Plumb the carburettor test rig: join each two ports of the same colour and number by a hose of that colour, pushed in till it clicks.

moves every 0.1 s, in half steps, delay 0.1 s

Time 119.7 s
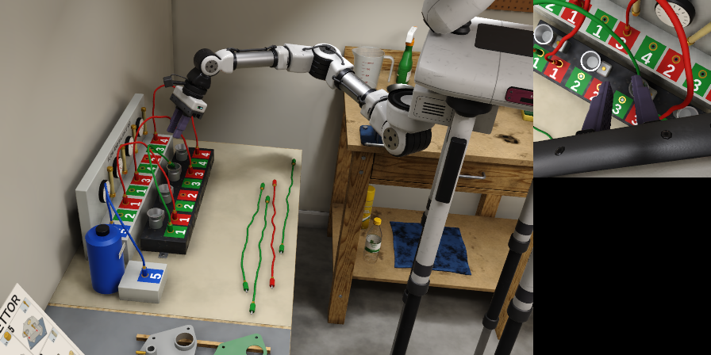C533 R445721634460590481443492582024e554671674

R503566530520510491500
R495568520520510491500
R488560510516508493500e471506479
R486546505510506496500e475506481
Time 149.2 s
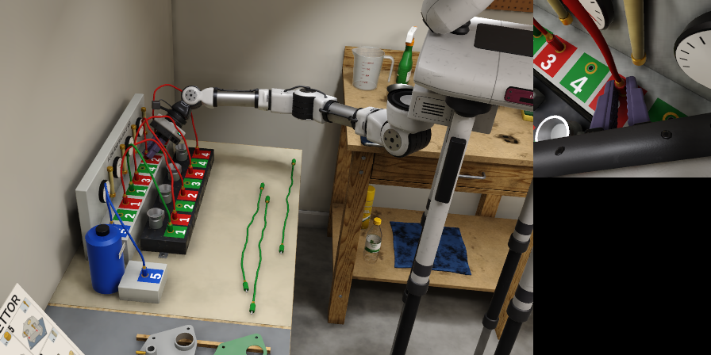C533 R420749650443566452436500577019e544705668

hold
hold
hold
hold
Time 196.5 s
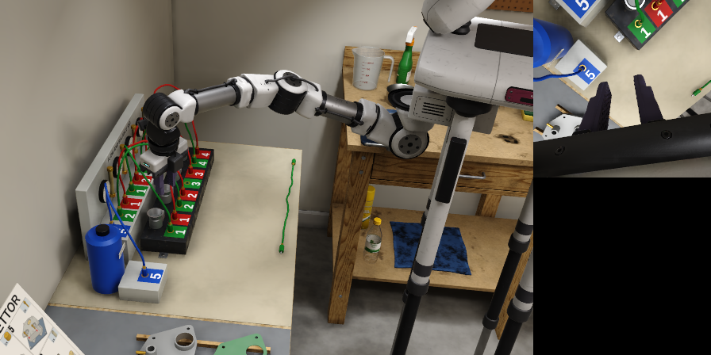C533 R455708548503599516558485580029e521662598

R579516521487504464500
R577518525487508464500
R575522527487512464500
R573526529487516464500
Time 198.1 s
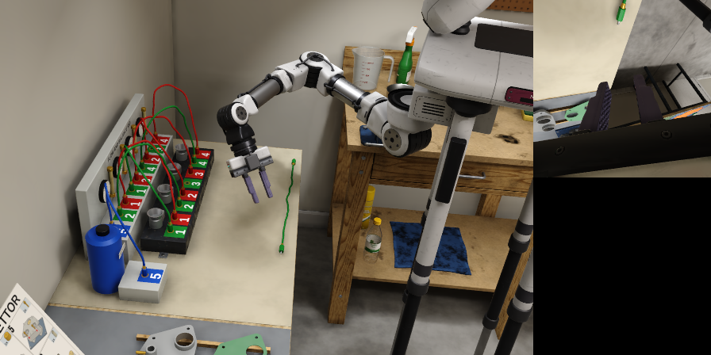C533 R514733574535580452592479532029e550678673

R551552532488536510500e601518572
R547558530488534512500e603524564
R539564521488532512500
R528570509489532514500
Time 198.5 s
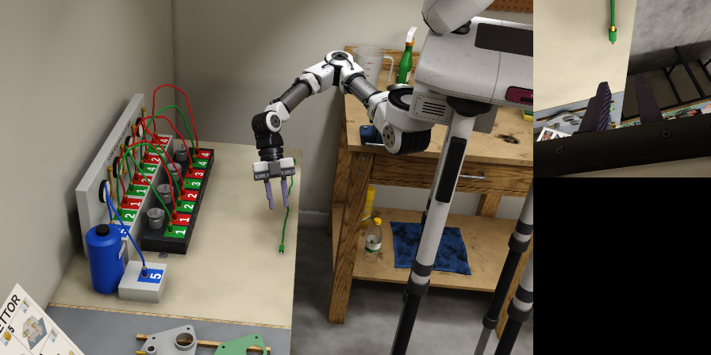C533 R524746580513578438599489508029e571683686

R516572489489530514500
R505568478491528514500
R501554476492518510500e492506496
R499538480496508504500
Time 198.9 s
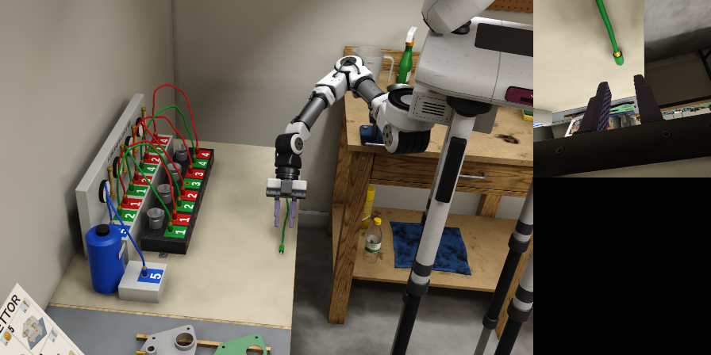C533 R527759577494573432599498490029e577687689

R498520488
hold
hold
R500500502
R500504500500500500497
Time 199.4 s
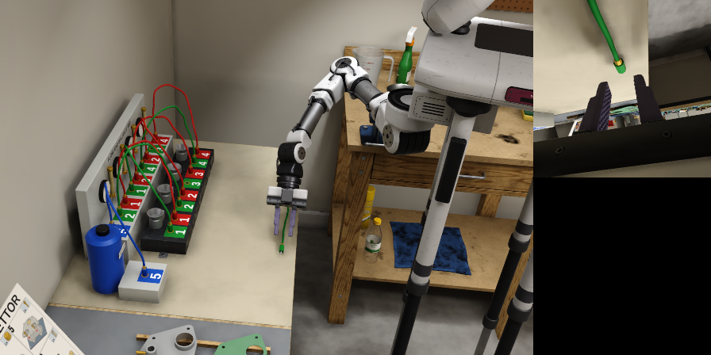C533 R526762575492573432599499488029e574687688

R500518490
R497532480
R497534480
R497528486
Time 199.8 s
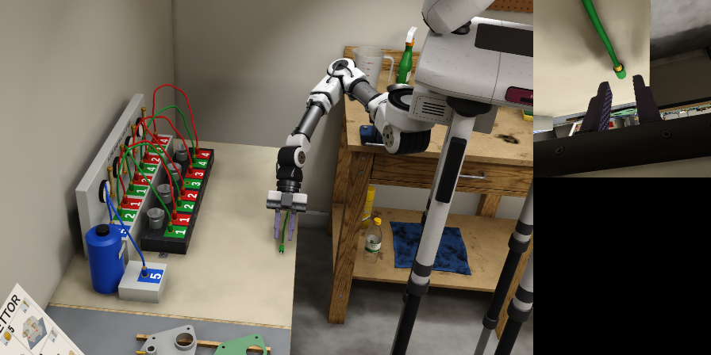C533 R526767572493573432599499488026e570690686

R500518490
R500512494
hold
hold
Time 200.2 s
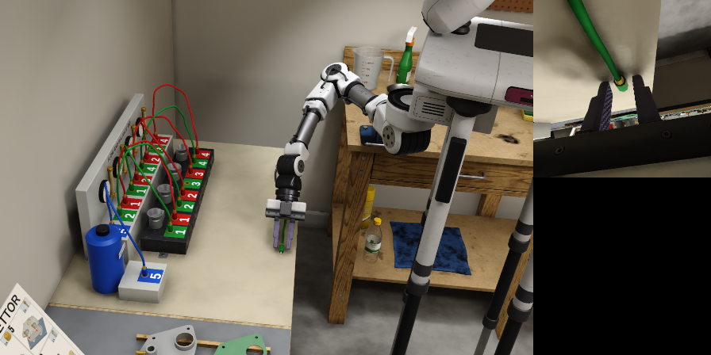C533 R526770570493573432599499488026e567692685

R498500500502500500474
hold
R500500500
hold
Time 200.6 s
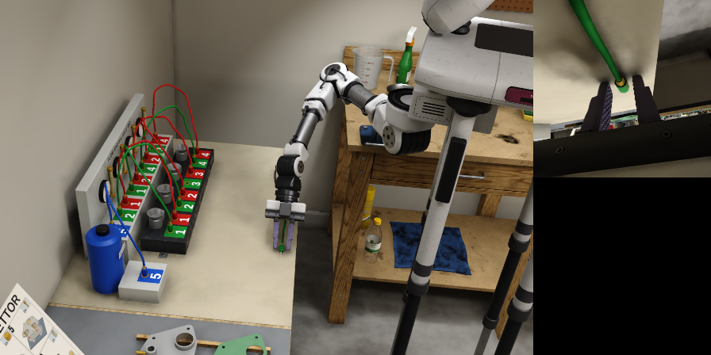C533 R526771570493573432599499488014e567692684

hold
hold
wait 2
R500478506502496504500
R500456512506492506500e510458504
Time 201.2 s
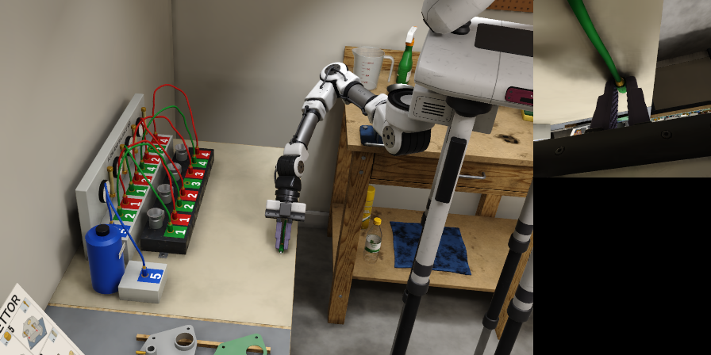C533 R526770570493573432599500489012e567690685

R493448522512488512500e508440498
R483452529519482517500
R473458535523478519500
R469464537523478519500
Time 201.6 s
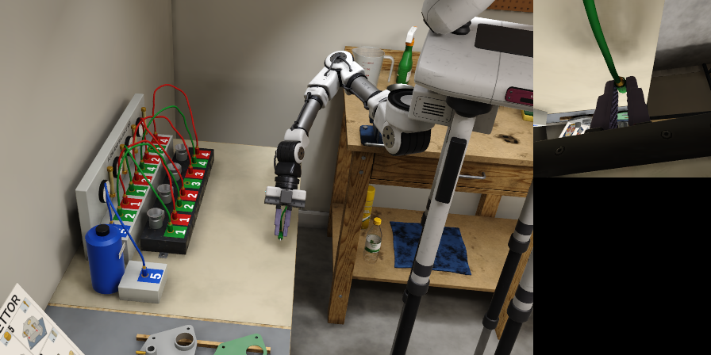C533 R523760576492580440599510500012e569678684

R466470539523480519500
R462472542523480519500
R460474542525478519500
R460478542525478519500e497458486
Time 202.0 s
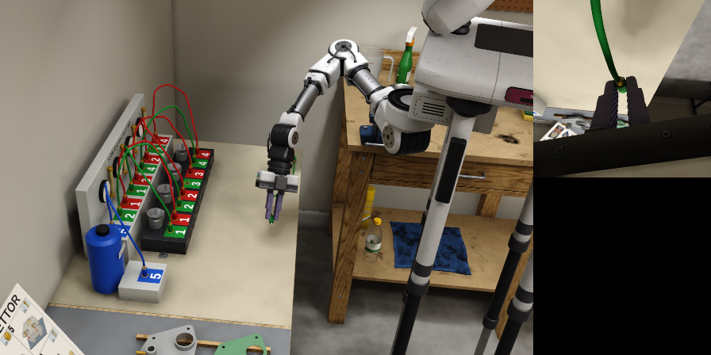C533 R516753585488588453596523519012e570669682

R460480540523480519500e500472490
R458480542523480519500e502500502
R458482544523480519500e502502502
R456484542523480519500e500492498
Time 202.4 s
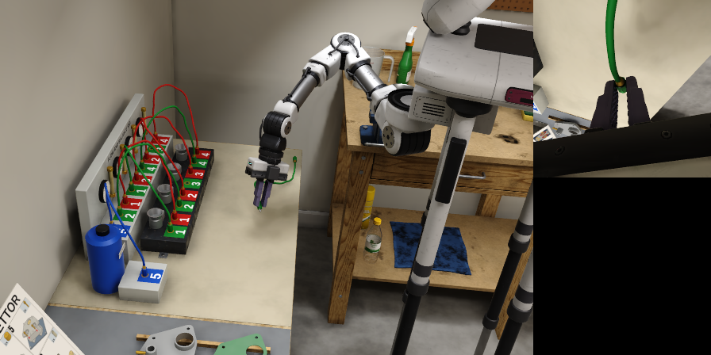C533 R508749592483592466588530536012e570667682

R456486540523478519500e498504500
R456486542525478519500e498510502
R456486544525480521500e500496498
R456488542523480521500e500480492
